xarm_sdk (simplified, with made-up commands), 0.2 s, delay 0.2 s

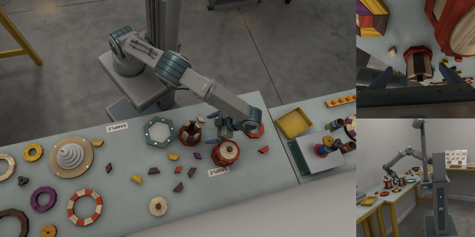R -11 508 99, 39 -41 -82, 73 69 0, 110. Base. Camera 364 645 1097, -28 -24 -93, -77 63 6
arm.set_servo_cartesian([-11.0, 507.9, 99.4, 180.0, 34.8, 133.5])
arm.set_gripper_position(847)
base.move(0.0, 0.0, 0.0)

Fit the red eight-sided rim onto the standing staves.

arm.set_servo_cartesian([-100.1, 516.7, 111.4, 174.6, 6.0, 129.9])
